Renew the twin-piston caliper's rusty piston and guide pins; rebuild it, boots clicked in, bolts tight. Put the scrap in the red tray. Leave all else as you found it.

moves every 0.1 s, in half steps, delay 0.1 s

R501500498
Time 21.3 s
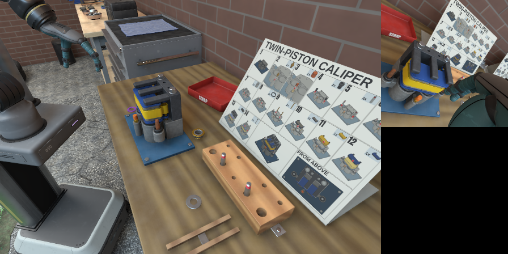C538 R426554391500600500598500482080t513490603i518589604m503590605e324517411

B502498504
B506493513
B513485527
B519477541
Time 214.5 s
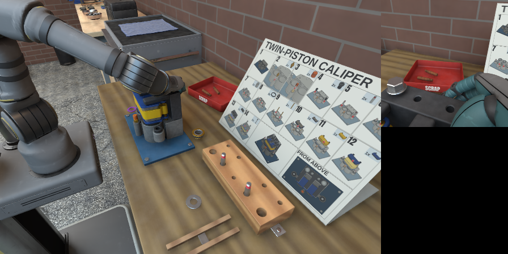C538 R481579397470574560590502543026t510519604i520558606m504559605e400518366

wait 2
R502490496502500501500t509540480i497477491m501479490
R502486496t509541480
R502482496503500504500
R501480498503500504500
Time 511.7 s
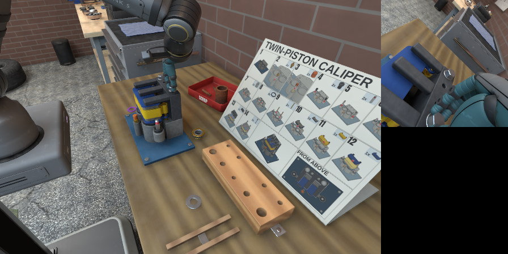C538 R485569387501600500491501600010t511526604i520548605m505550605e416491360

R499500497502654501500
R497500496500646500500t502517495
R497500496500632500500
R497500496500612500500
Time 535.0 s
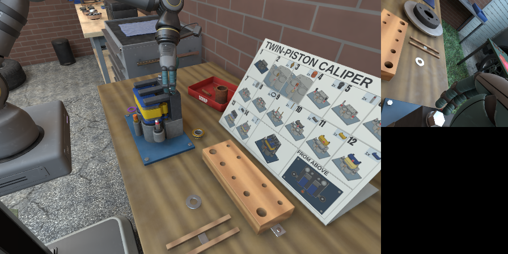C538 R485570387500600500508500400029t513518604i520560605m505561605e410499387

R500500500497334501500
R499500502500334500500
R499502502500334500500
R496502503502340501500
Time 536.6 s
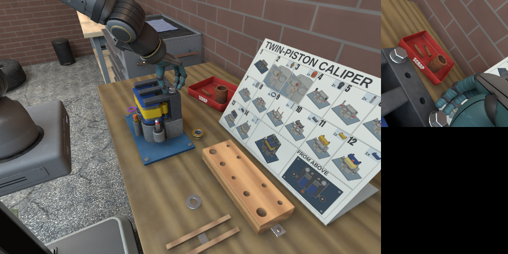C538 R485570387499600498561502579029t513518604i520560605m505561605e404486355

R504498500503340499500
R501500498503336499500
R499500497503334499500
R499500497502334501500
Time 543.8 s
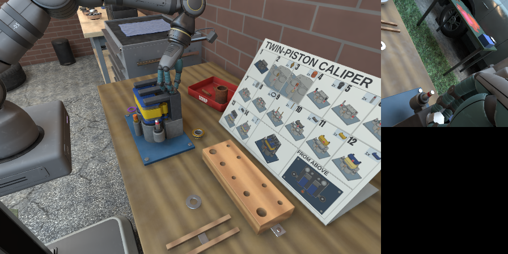C538 R485570387500600500437500422014t513525605i521551606m504553606e426512387

Rt500492500i500510499m500507500
Ri500512498m500507499
Rt500495500i499512498m501506499
Ri499504500
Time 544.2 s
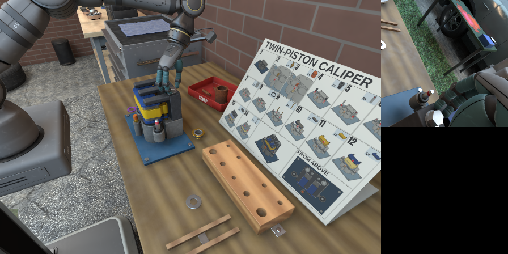C538 R485571387500600500437500422029t513518605i520561605m504560605e425512388

Ri500499501m501501500
hold
R501500498500482500500
R501500498500440500500
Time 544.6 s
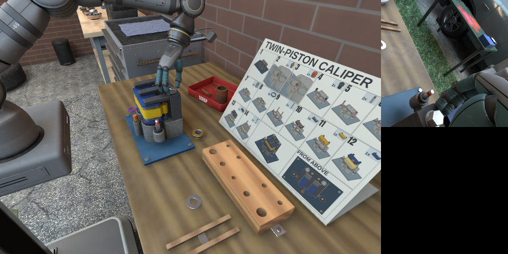C538 R485571387500600500438500421030t513518605i520561606m505561605e425511388

R501500498500394500500
R501498498498360499500
R498498499498342499500
R500498500498336499500
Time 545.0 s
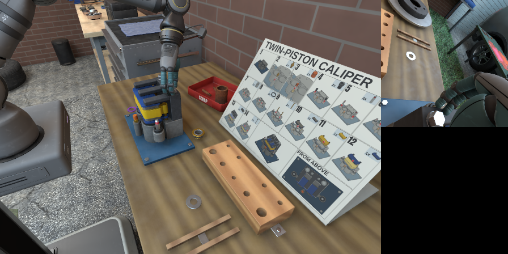C538 R486571387500600500493500400030t513518605i520560606m505561605e414501387

R500500500500334500500
R499500502500334500500
R499500502500334500500
R496500503500334500500
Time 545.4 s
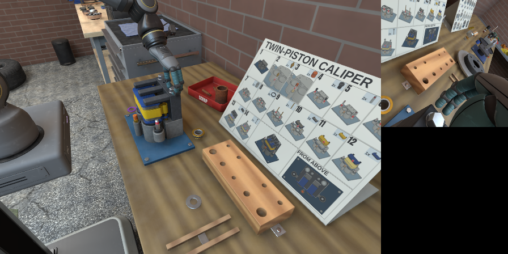C538 R486570387500600500571500430030t513518605i520560606m505561605e401489374

R497500501500346500500
R497500501501370498500
R500498500501396498500
R502498501501414498500
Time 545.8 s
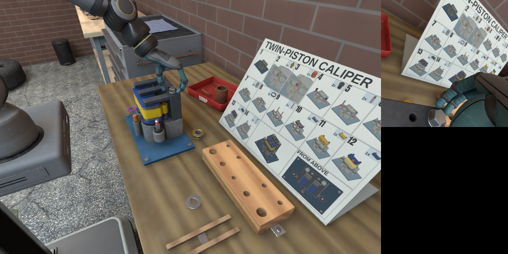C538 R485571387499600500600501496030t513518605i520560606m505560605e396484360

R503498499501424498500
R504498497499426497500e511500474
R504500497499426497500
R504498497499424497500
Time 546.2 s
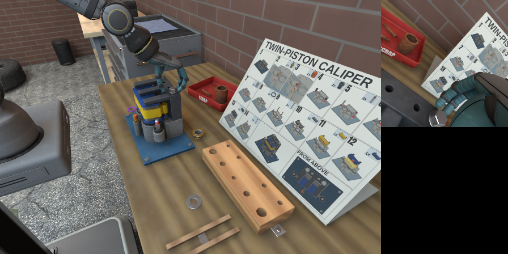C538 R485571387499600500594501534030t513518605i520560606m505560605e397484357

R504498500501422498500
R504498502503412499500
R504498502503388499500
R504498502503364499500
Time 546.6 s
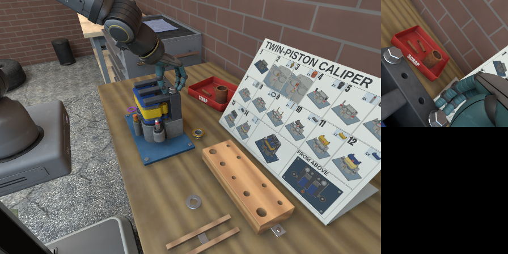C538 R485571387499600499571501571031t513518605i520562606m505560605e402485355

R502498501503346499500i500497499
R500498500503336499500
R494498499502334501500i501493499
R499500497500334500500i500498500
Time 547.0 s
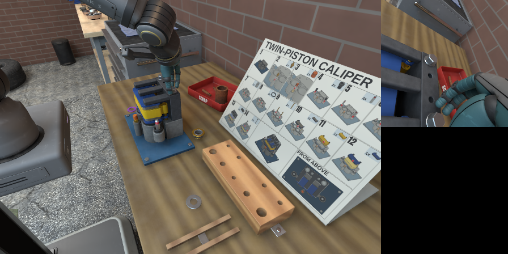C538 R485570388500600500497500600029t513518605i520560605m505560605e418492354

R500502496500336500500i500500501
R499502497499336502500i500501500
R499500497499336502500i500501500
R501500498499358502500
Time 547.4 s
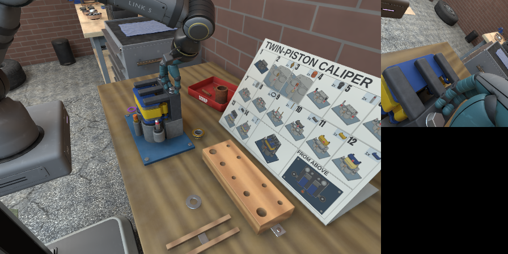C538 R485571387501600500423501563029t513518605i520560605m505560605e433505357

R501498498499404502500
hold
R501498498500480500500
hold
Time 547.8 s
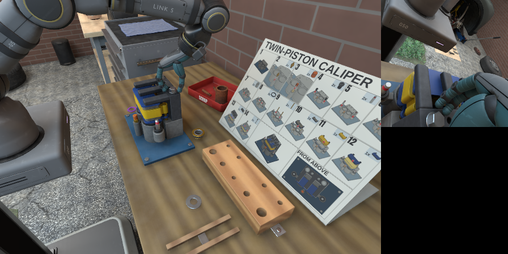C538 R485571387500600500404500526029t513518605i520560605m505560605e438511361

hold
hold
hold
Rt500506500i500495500m500495500
hold
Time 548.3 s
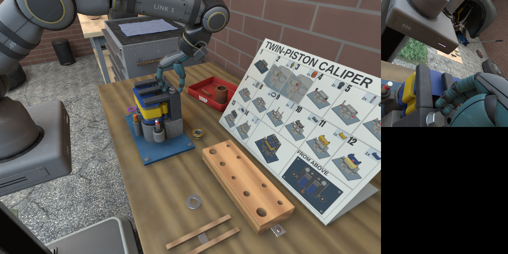C538 R485571387500600500403500525028t513519605i520559605m505560605e438511361

Ri500495500m500495500
Rt500505500i500495500m500495500
Rt500504500i500495500m500495500
Rt500505500i500495500m500495500
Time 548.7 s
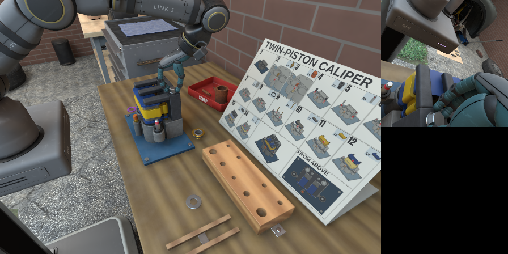C538 R485571387500600500403500525015t513525605i520553606m505553605e438511361

Rt500500499i500494500m500495500
Rt500502499i500499499m500499499
Rt501511497i499496498m500496498
Rt502520494i498492497m499492496
Rt502526490i498489496m499489495
Rt502524490i498489496m499488494
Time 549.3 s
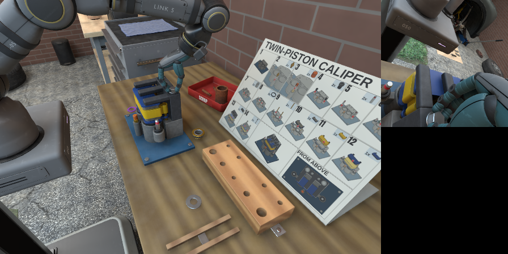C538 R485571387500600500403500525011t513527604i520550605m505551605e438511361

R497500501500522500500i498489496m500487494
R497500501500568500500
R497500501500614500500
R497500501500646500500
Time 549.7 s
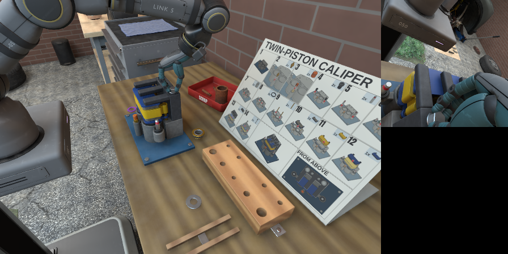C538 R485571387501600500408501540009t513528604i520549605m505551606e436508358

R500500500502660501500
R500500500502666501500
R500498500502668501500
R500500500501670503500
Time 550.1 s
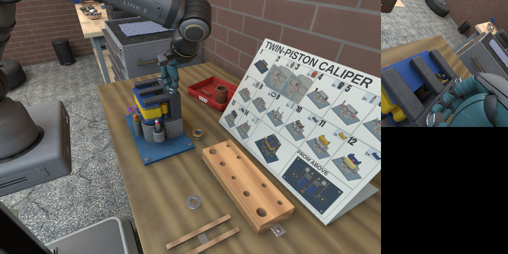C538 R485571387501600500465500594009t513528604i520548605m505551606e423495353

R500500500501668503500
R498500499501668503500
R498500499502656501500
R498500499502632501500
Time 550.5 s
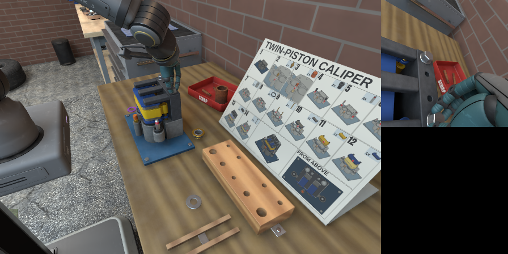C538 R485571387500600499549501587010t512528604i520548605m505551606e405486354

R499500497501606498500
R499500497501586498500
R498500499501578498500
R498500499502574501500t506522491m499486493
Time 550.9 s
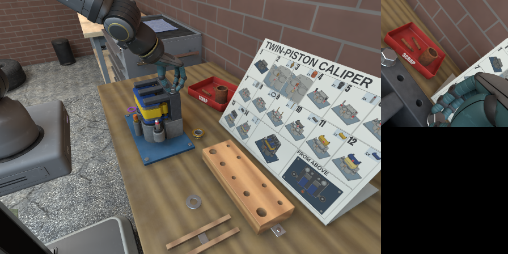C538 R485571387500600499589501546010t511529604i521549605m506553606e398484356

R498500499502574501500
R498500499502574501500e494502524
R500500500501576498500
R500500500500588500500
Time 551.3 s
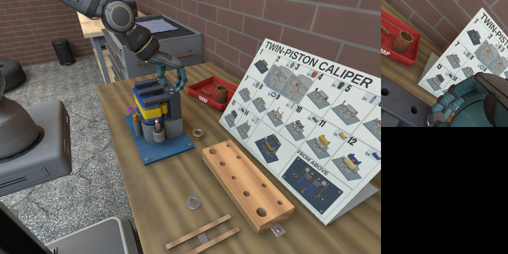C538 R485571387499600500599501510010t512529604i521549605m506553606e396484358

R501500498498612499500
R501500498498638499500
R501500498498656499500
R499500497499664497500
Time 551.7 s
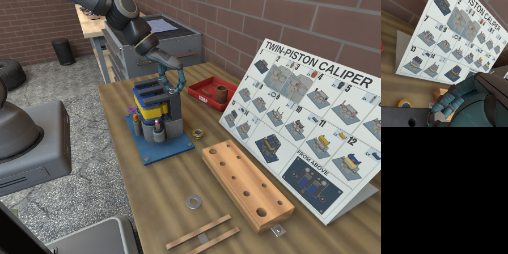C538 R485571387499600500589501455010t513529604i521549605m506553606e400487368

R499500497499668497500
R498500499498668499500
R498500499500666500500
R498500499499644502500
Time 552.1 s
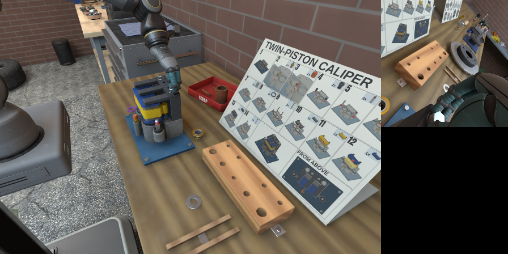C538 R486571387501600500523500403010t513528604i521549605m506552606e412497382

R497500501502598501500
hold
R496500500
Rt507522491m498485493
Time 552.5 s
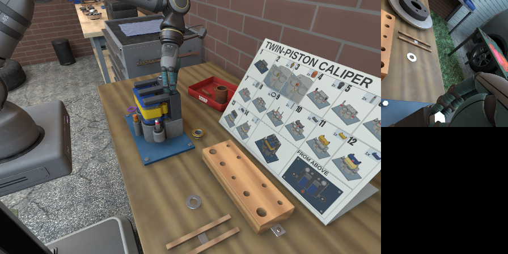C538 R486571387500600500471500404010t511528604i521549605m507553606e420505386

hold
R496500500500500500500
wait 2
Rt505513496i498495498m498491496
Rt500501500i500499500m500499500
Rt500499500i500501500m500501500
